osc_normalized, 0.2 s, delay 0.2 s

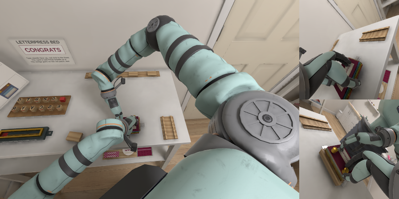R 408 -165 866, 0 1 -100, -96 27 0, 16, tips 10 26 104, 17 54 105, 3 54 104. L 320 -174 863, 1 -1 -100, -49 87 -2, 53, tips 13 -7 104, 18 -72 106, 3 -73 105. Base. Head -40 49. Camera 90 -50 1414, 45 -42 -79, -64 -77 5

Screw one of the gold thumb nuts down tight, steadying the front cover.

[-0.002, -0.004, -0.005, 0.002, -0.010, -0.188, 0.77, 0.000, 0.000, 0.000, 0.000, 0.000, 0.000, 0.001, -0.007, 0.001, -0.002, 0.001, 0.004, 0.000, 0.000, 0.000, -0.36, 0.000, 0.000, 0.000, 0.000, 0.000, 0.000, 0.001, 0.007, -0.001, 0.000, 0.000, 0.000, 0.000, 0.000]
